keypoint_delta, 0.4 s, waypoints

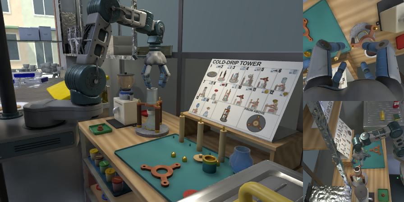R 17 156 1050, 0 100 1, 56 -1 83, 72, tips 0 -45 157, 46 0 157, 0 46 157, -45 0 157. Base. Camera 1192, 0 23 97, 100 0 0

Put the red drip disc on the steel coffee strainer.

R529531360512499496487501501t500500500i500500500m500500500r500500500 B500500500
